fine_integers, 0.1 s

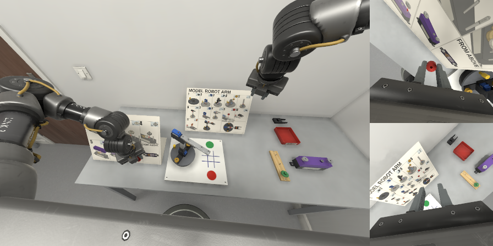R 578 -264 405, 43 -25 -87, -51 -86 0, 32. L 372 271 122, 15 0 -99, 58 -81 9, 24. Base. Head 5 50. Camera 128 7 726, 64 6 -77, 9 -100 0
57848,-26414,40519,28085,-7633,7517,3204,37206,27080,12213,29377,9429,2257,2416,0,0,0,887,8729

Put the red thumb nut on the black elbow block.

57800,-26376,40597,28102,-7641,7512,3204,39284,23680,16089,27607,12544,2599,44,-4,-1,3,894,8727
